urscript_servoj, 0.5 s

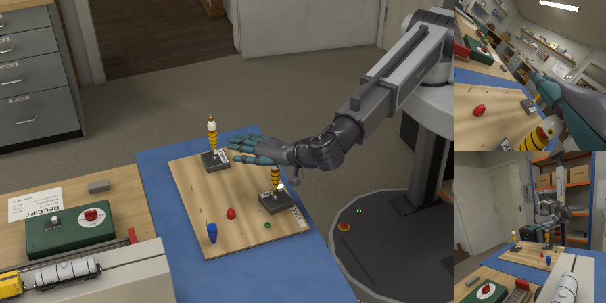R joints -31 87 123 -63 -86 91, 682 170 115, 25 -36 -90, 51 -74 44, 26, tips 56 104 74, 27 140 93, 4 150 97, -17 141 93, -40 121 81. Torso joints 655. Base. Camera 1094 1246 1126, -23 -74 -63, -93 35 -7
servoj([-0.5475, 1.5233, 0.123, -1.0968, -1.4949, 1.5876])
rq_move(183)
set_thumb([0.056, 0.104, 0.074])
set_index([0.027, 0.140, 0.093])
set_middle([0.004, 0.150, 0.097])
set_ring([-0.017, 0.141, 0.093])
set_little([-0.040, 0.121, 0.081])
set_torso([0.655])
set_base([0.000, 0.000, 0.0000])

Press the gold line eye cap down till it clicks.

servoj([-0.5458, 1.4970, 0.124, -1.1019, -1.4808, 1.6125])
rq_move(184)
set_middle([0.004, 0.149, 0.097])
set_ring([-0.017, 0.142, 0.091])
set_torso([0.654])
